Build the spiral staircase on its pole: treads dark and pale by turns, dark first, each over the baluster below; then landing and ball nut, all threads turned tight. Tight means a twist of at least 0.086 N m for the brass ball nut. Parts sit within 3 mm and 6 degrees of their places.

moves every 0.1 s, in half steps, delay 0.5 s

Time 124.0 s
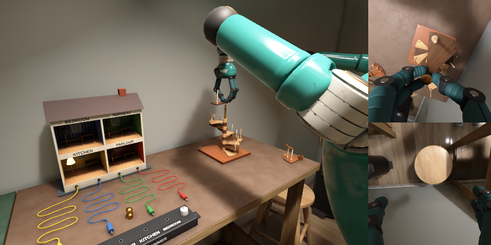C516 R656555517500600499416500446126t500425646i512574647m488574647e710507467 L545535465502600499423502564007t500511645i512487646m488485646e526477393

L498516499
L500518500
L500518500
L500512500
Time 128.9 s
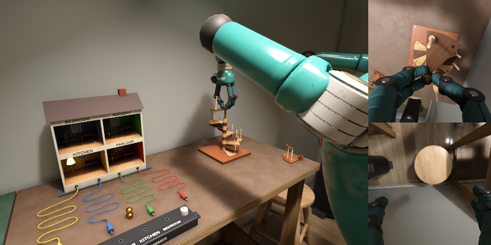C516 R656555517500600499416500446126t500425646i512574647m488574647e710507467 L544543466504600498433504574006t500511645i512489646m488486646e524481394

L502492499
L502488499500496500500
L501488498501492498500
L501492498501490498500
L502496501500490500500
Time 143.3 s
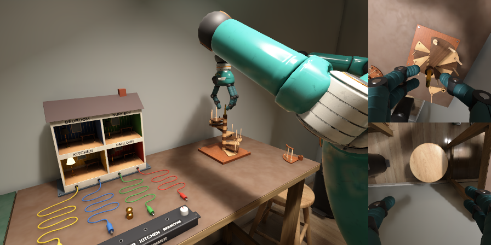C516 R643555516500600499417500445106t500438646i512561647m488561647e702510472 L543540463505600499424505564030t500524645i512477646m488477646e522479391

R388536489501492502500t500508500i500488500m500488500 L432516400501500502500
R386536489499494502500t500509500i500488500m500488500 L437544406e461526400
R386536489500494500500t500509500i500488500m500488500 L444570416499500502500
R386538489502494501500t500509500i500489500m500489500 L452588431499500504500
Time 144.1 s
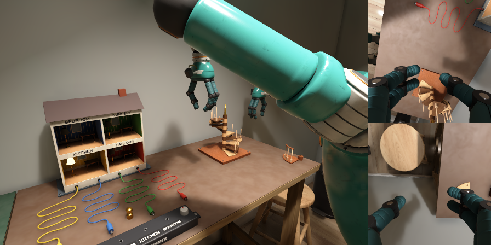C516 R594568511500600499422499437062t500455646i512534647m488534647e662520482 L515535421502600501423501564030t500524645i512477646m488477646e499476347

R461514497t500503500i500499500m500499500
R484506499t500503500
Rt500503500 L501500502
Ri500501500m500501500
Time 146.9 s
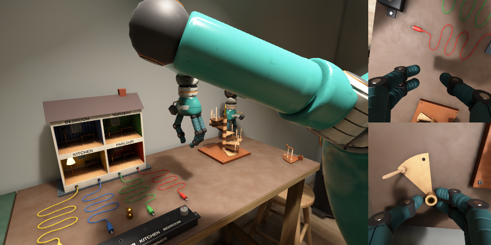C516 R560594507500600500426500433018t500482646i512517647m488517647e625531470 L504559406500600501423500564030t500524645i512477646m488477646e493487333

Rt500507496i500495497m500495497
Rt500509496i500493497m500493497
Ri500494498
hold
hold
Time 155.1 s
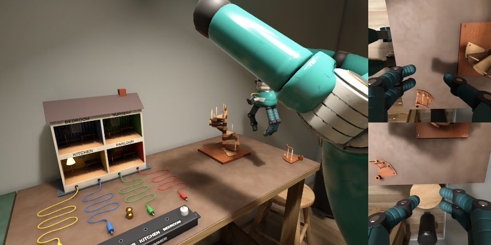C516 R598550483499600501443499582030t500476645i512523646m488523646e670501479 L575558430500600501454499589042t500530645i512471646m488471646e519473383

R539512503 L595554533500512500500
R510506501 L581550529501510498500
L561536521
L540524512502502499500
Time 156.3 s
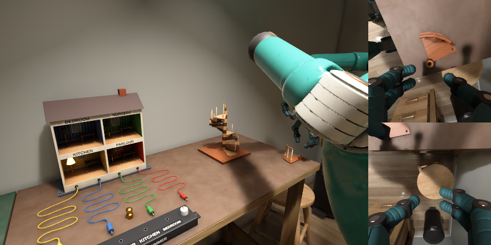C516 R631560486500600500443500582030t500476645i512523646m488523646e704503470 L623578445500600500478500597042t500530645i512471646m488471646e562489413

L500548500t500495500i500505500m500504500
L500538500t500495500i500505500m500504500
L500528500t500495500m500504500
L500518500t500495500i500505500m500504500
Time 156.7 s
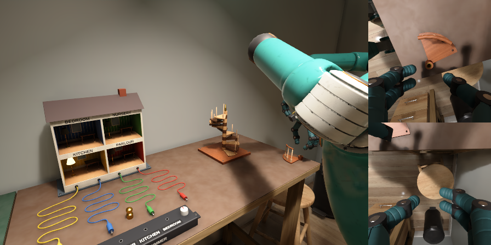C516 R631560486500600500443500582030t500476645i512523646m488523646e704503470 L622582445500600501477500597038t500528645i512473646m488472646e562490413

L500510500t500495500i500505500m500504500
L500506500t500495500m500504500
L500502500t500495500i500505500m500504500
Lt500495500i500505500m500504500
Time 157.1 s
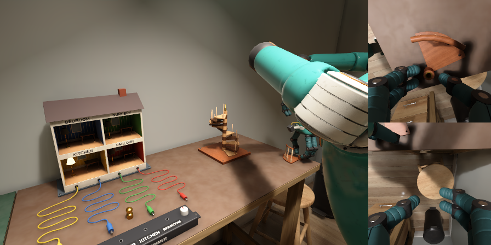C516 R631560486500600500443500582030t500476645i512523646m488523646e704503470 L622591445500600501478499597027t500522645i512479646m488477646e564496415

Lt500495500i500505500m500504500
Lt500498500i500502500m500504500
Lt500501500i500499500m500504501
Lm500504501
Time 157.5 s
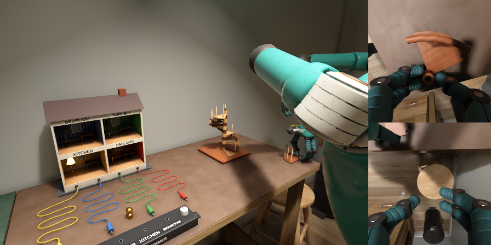C516 R631560486500600500443500582030t500476645i512523646m488523646e704503470 L622593445500600501477499597017t500516645i512483646m488481646e564498416

Lt500496499i500503499m500500499
Lt500492497i500506498m500501498
hold
L500496500i500506498m500503498
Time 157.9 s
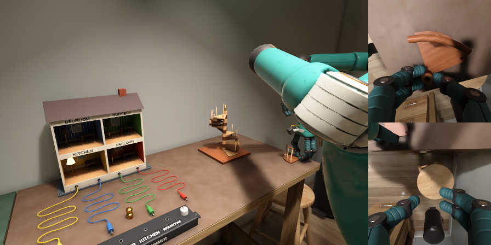C516 R631560486500600500443500582030t500476645i512523646m488523646e704503470 L622593445500600501477499597010t500513646i512486647m488485646e564498416

L498476499m500504499
L493452502500496500500
L468430509500480500500t500494498
L441416516500462500500
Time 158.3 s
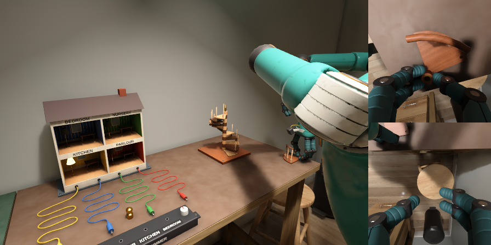C516 R631560486500600500443500582030t500476645i512523646m488523646e704503470 L622593445500600501477499597009t500512645i512486647m488486646e564498416

L423412519501446498500
L419414519498436499500
L416414521498426499500
L416414521500420500500i500507498e460442454
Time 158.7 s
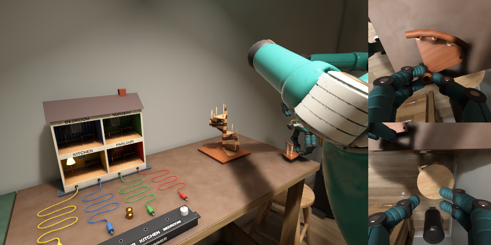C516 R631560486500600500443500582030t500476645i512523646m488523646e704503470 L621586446500600501475499597008t500512645i512486647m488486646e563495415

L416414521500416500500
L421416520500416500500
L419416519498416501500
L418416521498416501500
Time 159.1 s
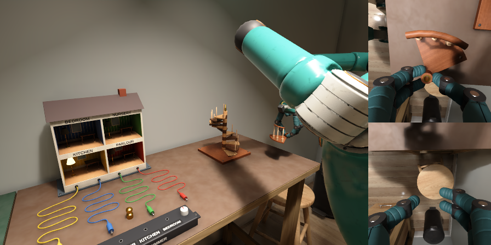C516 R630560486500600500443500582030t500476645i512523646m488523646e704503470 L604567450501600501437500578008t500512645i512486647m488486646e550482408

L416416521500418500500
L414420520500420500500
L405440523499428502500
L396468527499436502500t500493497i500508497m500504498
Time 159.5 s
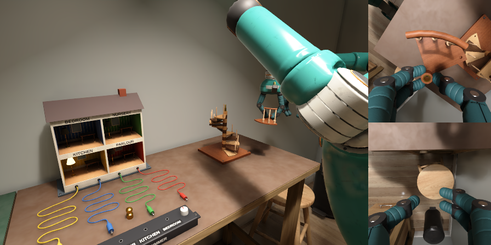C516 R631560486500600500443500582030t500476645i512523646m488523646e704503470 L587548454501600502403500525008t500512645i512486647m488486646e542471398

L405498525500452500500
L418514521500466500500
L443518514499482502500m500504499
L464512510
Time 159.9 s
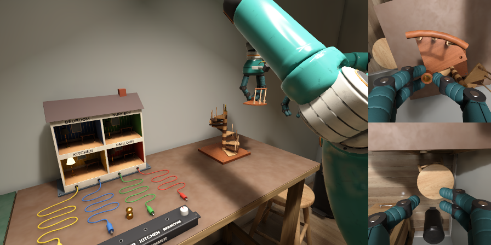C516 R631560486500600500443500582030t500476645i512523646m488523646e704503470 L568530458501600502406501465008t500512645i512486647m488486646e538464390

L482506505
hold
hold
hold
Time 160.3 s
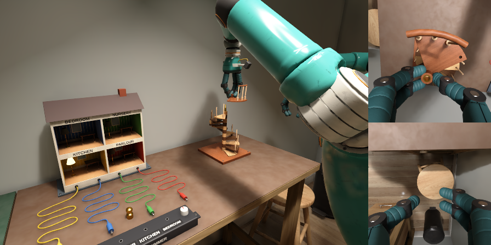C516 R630560486500600500443500582030t500476645i512523646m488523646e704503470 L548530463501600501423501436008t500512645i512487647m488487645e533467389

L500502500497498495500
L498502499492496491500
hold
hold
L501500498
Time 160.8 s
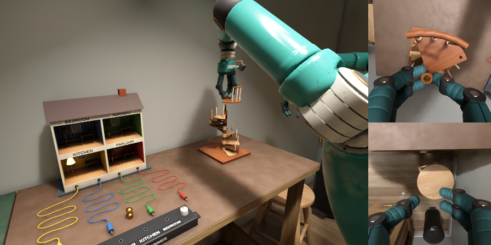C516 R631560486500600500443500582030t500476645i512523646m488523646e704503470 L545531464500600501423501436008t500512645i512487647m488487646e532469390

L501500498
Lt500491496i500509496m500505498
L500504500499500498500t500487494i500512495m500509497
L498506499i500513495
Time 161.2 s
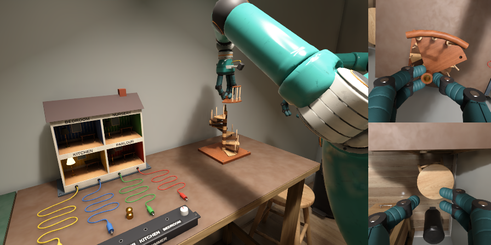C516 R630560486500600500443500582030t500476645i512523646m488523646e704503470 L545531464504600498425501434008t500512645i512487647m488487646e531470391

L498506499t500487494
L500506500
L500506500500504500500t500490496i500510496m500505498
L500504500500508500500
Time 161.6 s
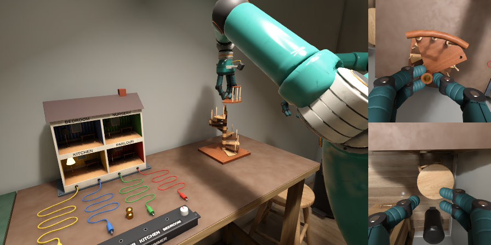C516 R631560486500600500443500582030t500476645i512523646m488523646e704503470 L545531464504600498425501434008t500512645i512487647m488487646e531470391

L500502500500508500500
L500502500500510500500m500506498
L500504500500510500500
L498504501500510500500
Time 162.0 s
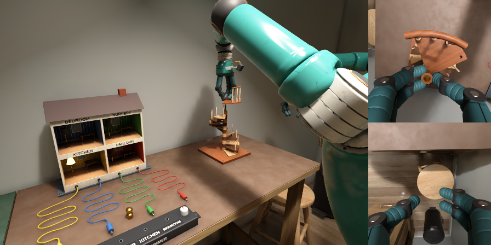C516 R631560486500600500443500582030t500476645i512523646m488523646e704503470 L545533464505600497425502434007t500511645i512487646m488487646e531471392

L498504501500510500500
L500502500500508500500
L500502500
L500504500500500500500
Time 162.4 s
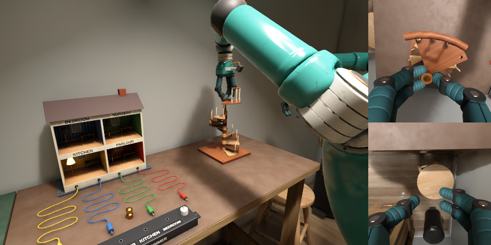C516 R631560486500600500443500582030t500476645i512523646m488523646e704503470 L545533464505600497420502439007t500511645i512487646m488487646e530471392

hold
hold
hold
L500494500
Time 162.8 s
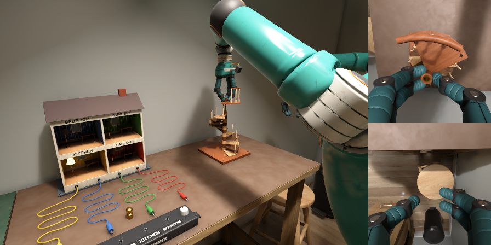C516 R631560486500600500443500582030t500476645i512523646m488523646e704503470 L544534464504600497417502445007t500511645i512487647m488487646e530472392

L500486500
L500484500500496500500
L500488500500492500500
L500494500500490500500
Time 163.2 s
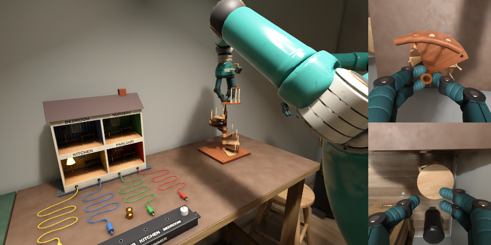C516 R631560486500600500443500582030t500476645i512523646m488523646e704503470 L544535464504600497417502445007t500511645i512487647m488487646e530472392

L500500500500492500500
hold
L500500500500498500500
hold
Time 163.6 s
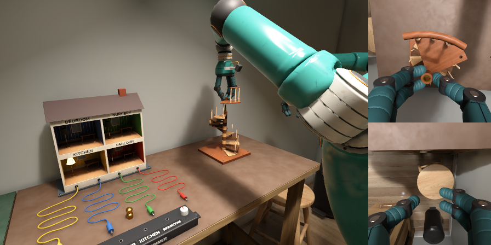C516 R631560486500600500443500582030t500476645i512523646m488523646e704503470 L544532464504600497417502444007t500511645i512487647m488487646e531472392

hold
L501502498502496499500
L502506499506492495500e495490488
L500506500
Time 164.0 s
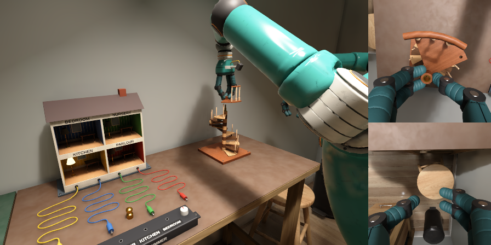C516 R631560486500600500443500582030t500476645i512523646m488523646e704503470 L544532464505600497420502440007t500511645i512487647m488487646e531471392

L500504500
L500502500500504500500
L500502500500506500500
L500502500500506500500
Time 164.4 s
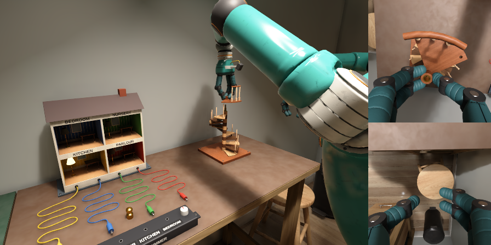C516 R631560486500600500443500582030t500476645i512523646m488523646e704503470 L545532464505600498421503438007t500511645i512487647m488487646e530471391

L500502500500508500500
L499502502500508500500
L499502502500506500500
L500502500500500500500
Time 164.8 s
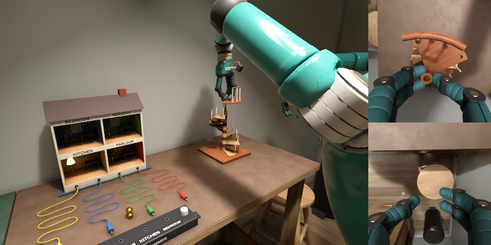C516 R631560486500600500443500582030t500476645i512523646m488523646e704503470 L545533464507600500422505437007t500511645i512487647m488487646e530470390

L501502498500494500500
L501502498500490500500
L500502500500490500500
L500504500500496500500
